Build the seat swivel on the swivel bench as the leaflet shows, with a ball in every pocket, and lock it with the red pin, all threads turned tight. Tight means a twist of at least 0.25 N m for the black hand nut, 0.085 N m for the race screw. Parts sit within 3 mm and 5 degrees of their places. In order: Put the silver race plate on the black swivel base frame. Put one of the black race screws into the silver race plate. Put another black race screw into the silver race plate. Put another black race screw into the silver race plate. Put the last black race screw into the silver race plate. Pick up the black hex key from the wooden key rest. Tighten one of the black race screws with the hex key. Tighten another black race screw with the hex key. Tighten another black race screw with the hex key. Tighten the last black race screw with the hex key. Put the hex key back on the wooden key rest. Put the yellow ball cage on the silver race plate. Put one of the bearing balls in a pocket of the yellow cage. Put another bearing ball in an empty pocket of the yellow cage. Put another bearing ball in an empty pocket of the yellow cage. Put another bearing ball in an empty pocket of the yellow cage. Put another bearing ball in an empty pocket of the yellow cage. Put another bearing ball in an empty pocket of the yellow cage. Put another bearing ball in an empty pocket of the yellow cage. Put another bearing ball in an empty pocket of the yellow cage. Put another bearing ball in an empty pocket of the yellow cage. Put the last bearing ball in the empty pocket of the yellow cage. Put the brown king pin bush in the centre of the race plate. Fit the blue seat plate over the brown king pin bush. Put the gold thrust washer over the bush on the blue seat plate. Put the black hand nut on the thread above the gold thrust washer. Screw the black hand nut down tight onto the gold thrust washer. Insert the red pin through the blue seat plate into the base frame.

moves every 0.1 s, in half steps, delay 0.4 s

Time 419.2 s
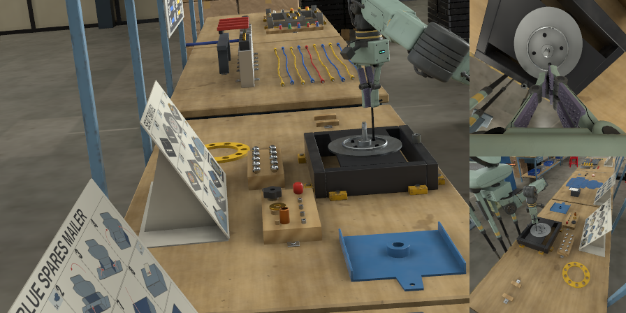C517 R577615703500600494473505596004e597575621

R499500499499618499500e502514491
R500500500500618500500e507512490
R500500500500616500500e508510491
R500500500499618499500e508506491
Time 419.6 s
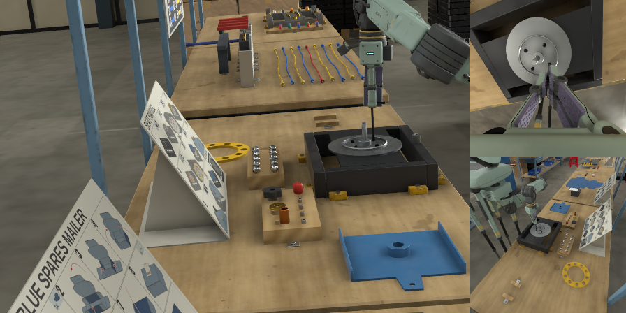C517 R577616703495600497558506581004e598576619

R499500499499616499500e500516494
R499500499500616500500e498518496
R500500500500620500500e501510496
R500500500499618501500e504498498
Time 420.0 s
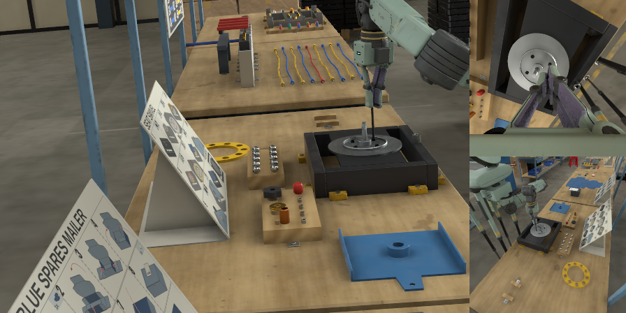C517 R577616703494600501598506517004e600578617

R500500500499616501500e504494498
R499500501499618501500e501492501
R499500501499620501500e496494504
R499500501500620500500e500484506
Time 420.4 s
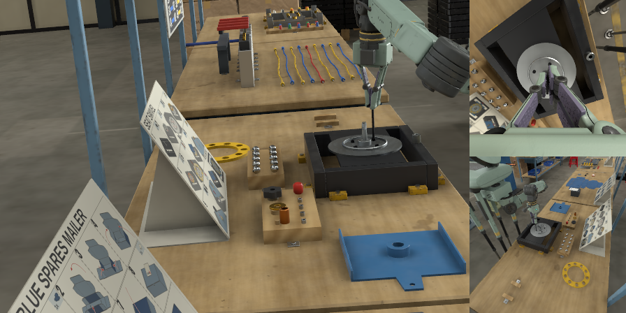C517 R577616703497600505575506435004e600581616

R500500500500618500500e503480505
R500500500500606503500e495494506
R500500500499562501500
R500500500500512500500e501494501
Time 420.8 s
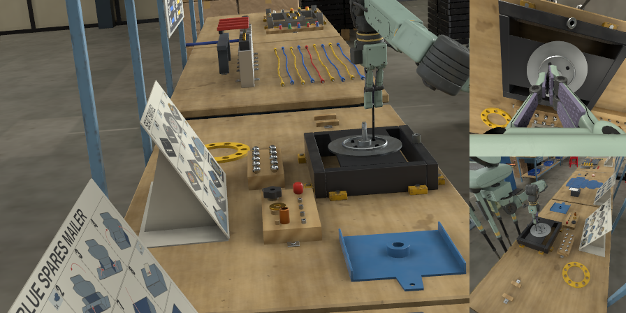C517 R577616704503600505485506401004e600579617

R500498500
R500496500
R500496500
hold
